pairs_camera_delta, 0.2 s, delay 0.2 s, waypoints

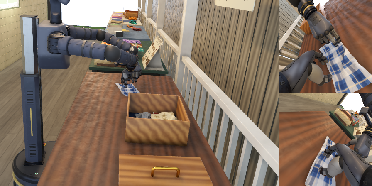R -103 -59 2030, -7 95 30, -29 -31 91, 40, tips 15 20 125, 24 74 126, 7 74 126, -10 40 66, -21 39 59. L -47 -98 2150, -9 93 36, -29 -37 88, 40, tips 15 -19 124, 24 -74 125, 6 -74 125, -10 -40 66, -22 -39 59. Base. Camera 686, 8 -94 -33

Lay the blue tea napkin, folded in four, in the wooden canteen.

R: position x=-11 y=-7 z=+34 rotation rx=+0.9 ry=+0.2 rz=-0.5 grip=+1 thumb thumb_x=+0 thumb_y=+0 thumb_z=+0 index index_x=+0 index_y=+0 index_z=+0 middle middle_x=+0 middle_y=+0 middle_z=+0 ring ring_x=+0 ring_y=+0 ring_z=+0 little little_x=-1 little_y=+0 little_z=+0 | L: position x=+10 y=+17 z=-29 rotation rx=-1.1 ry=-0.1 rz=+0.2 grip=+1 thumb thumb_x=+0 thumb_y=+0 thumb_z=+0 index index_x=+0 index_y=+0 index_z=-1 middle middle_x=+0 middle_y=+0 middle_z=+0 ring ring_x=+0 ring_y=+0 ring_z=+0 little little_x=+0 little_y=+0 little_z=+0 | base forward=+0 left=+0 turn_left=+0.0
